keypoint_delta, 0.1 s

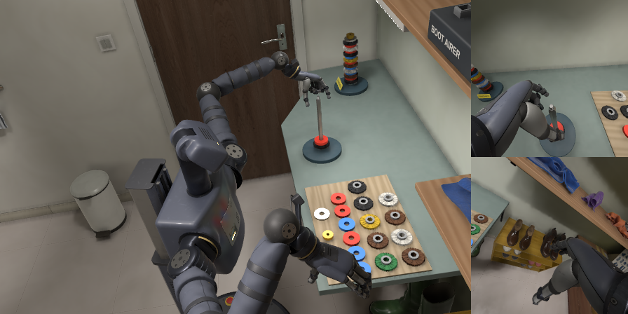R 78 869 590, 0 100 0, 98 0 -22, 96, tips 15 -12 123, 21 106 124, 4 106 125, -13 107 122, -28 104 102. L 162 988 1523, 16 88 -46, -93 -3 -38, 56, tips 15 2 125, 15 -95 125, 6 -44 74, -10 -40 66, -21 -40 59. Camera 1256, -11 62 77, 98 18 0

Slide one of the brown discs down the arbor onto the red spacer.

R500500500 L510453489496500503491500491t500500500i500500500m500500499r500500500l500501501
